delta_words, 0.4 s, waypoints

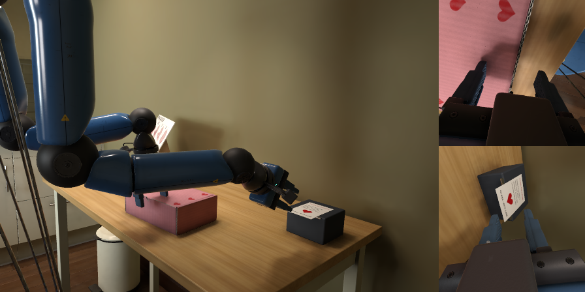R 184 261 804, 64 50 59, 37 -87 33, 38. L -186 306 922, 10 99 11, -65 14 -75, 77. Base. Camera 390, 0 16 99, 100 -3 0

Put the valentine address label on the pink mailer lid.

R right 4 down 6 tipaway 0 L left 1 up 51 near 1 tipaway 3 tipright 2 close 1 B500500500
